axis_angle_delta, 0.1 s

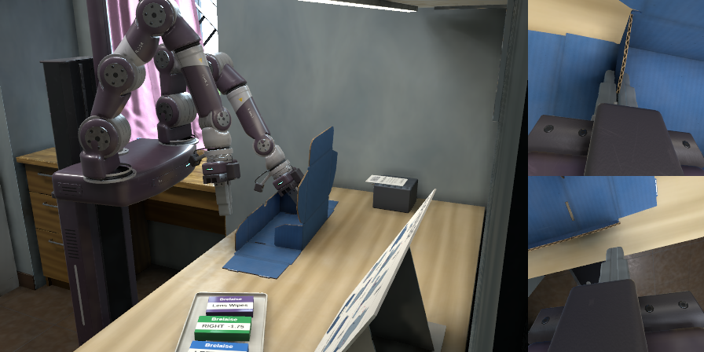R 361 -156 102, 16 -19 -97, -16 -97 16, 0. L 511 103 25, 60 -6 -80, -10 -100 0, 6. Base. Camera 797 -1186 535, -29 91 -30, 95 30 -2

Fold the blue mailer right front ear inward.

right position: -0.3 -0.6 -3.6; rotation: 0.01 0.97 0.24 4.2
left position: -0.1 0.0 -0.3; rotation: 0.45 0.74 0.51 0.1; gripper: 0.0
base: 0.0 0.0 0.0
